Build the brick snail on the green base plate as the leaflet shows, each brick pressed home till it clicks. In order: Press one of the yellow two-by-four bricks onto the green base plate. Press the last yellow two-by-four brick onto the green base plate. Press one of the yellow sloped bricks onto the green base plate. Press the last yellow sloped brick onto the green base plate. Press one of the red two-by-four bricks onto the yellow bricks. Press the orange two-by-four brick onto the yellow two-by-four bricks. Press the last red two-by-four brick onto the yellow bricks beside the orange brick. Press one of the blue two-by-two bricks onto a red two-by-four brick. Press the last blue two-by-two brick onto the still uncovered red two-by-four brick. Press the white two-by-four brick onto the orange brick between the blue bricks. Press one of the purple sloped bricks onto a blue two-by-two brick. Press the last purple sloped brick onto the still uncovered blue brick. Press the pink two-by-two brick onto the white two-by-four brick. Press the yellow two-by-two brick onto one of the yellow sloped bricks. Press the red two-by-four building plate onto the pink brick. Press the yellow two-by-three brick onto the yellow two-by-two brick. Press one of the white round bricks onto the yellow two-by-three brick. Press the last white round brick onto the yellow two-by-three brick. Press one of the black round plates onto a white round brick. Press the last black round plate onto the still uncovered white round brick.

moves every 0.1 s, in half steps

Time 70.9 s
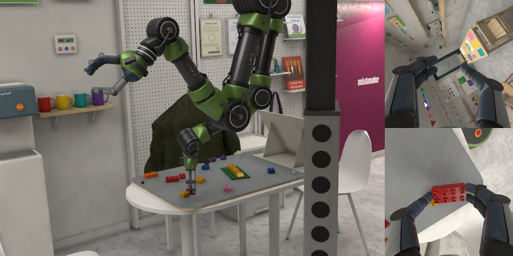C511 R496651692500600500493500400058t500463645i512538647m488538646e567559701 L433521551404529498527584453043t500530645i512471646m488471646e530556587

R570468589500546500500
R572476592500546500500
R573484594502546499500
R573488594502546499500
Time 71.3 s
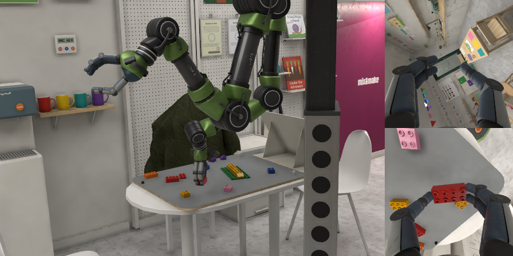C511 R507647707500600499467499406058t500463645i512538647m488538646e580561707 L433521551404529498527584453043t500530645i512471646m488471646e530556587

R573492594502546499500
R573494594500546500500
R573496594500546500500
R573498594502546499500
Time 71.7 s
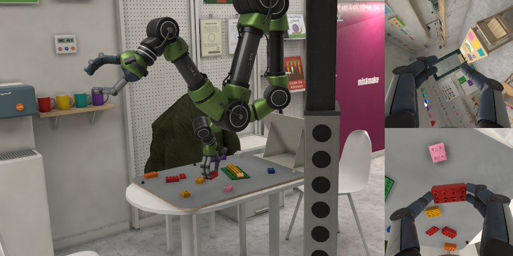C511 R519646723500600499444499417058t500463645i512538647m488538646e589561708 L433521551404529498527584453043t500530645i512471646m488471646e530556587

R572500592502546499500
R573500594502546499500
R572500592503546501500
R573502594503546501500
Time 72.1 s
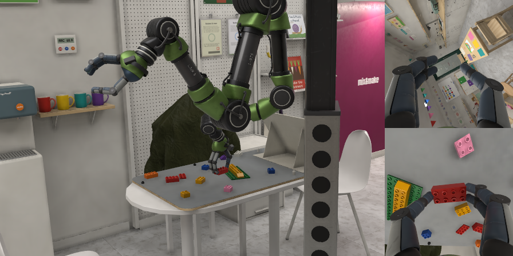C511 R531646738500600499424499435058t500463645i512538647m488538646e595560705 L433521551404529498527584453043t500530645i512471646m488471646e530556587

R573502594503546501500
R573504594502546499500
R572506592502546499500
R570508593502546499500
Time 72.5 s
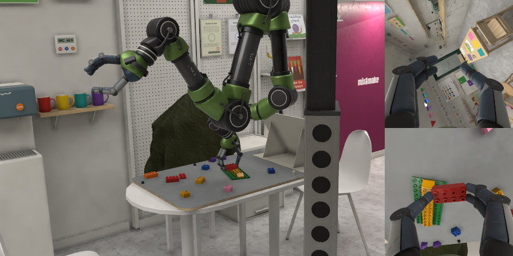C511 R542647753499600499410499457058t500463645i512538647m488538646e594560702 L433521551404529498527584453043t500530645i512471646m488471646e530556587

R566512586502544499500
R557516575502538499500
R542516554502528499500
R524512532502516499500
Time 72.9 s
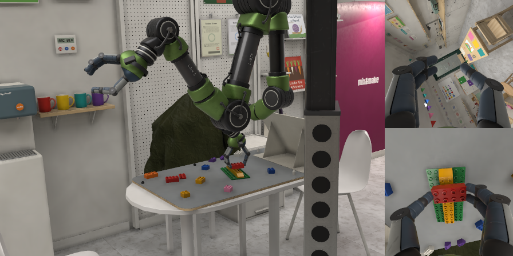C511 R551650764499600499403499476058t500463645i512538647m488538646e590561703 L433521551404529498527584453043t500530645i512471646m488471646e530556587

hold
hold
hold
hold
R502504499
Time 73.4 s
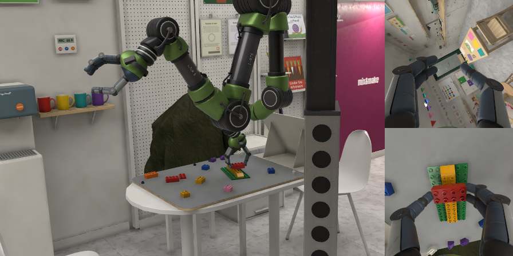C511 R551650765499600500402499478058t500463645i512538647m488538646e589561704 L433521551404529498527584453043t500530645i512471646m488471646e530556587

R503510501499502498500
R501516502
R501516502497504499500
R500514500
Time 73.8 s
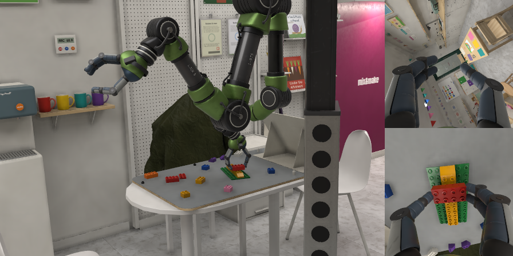C511 R551653765500600499402500479058t500463645i512538647m488538646e588561705 L433521551404529498527584453043t500530645i512471646m488471646e530556587

R502512499
R503512501
R503514501
R502516499
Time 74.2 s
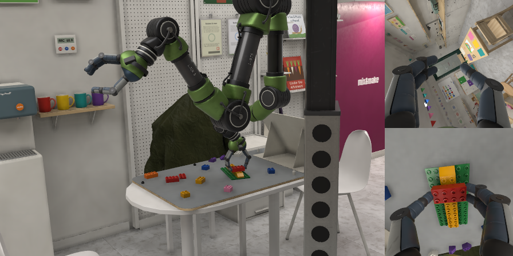C511 R551654765500600499402500480058t500463645i512538646m488538646e587561706 L433521551404529498527584453043t500530645i512471646m488471646e530556587

R502520499
R503524498
R503524498
R504524500
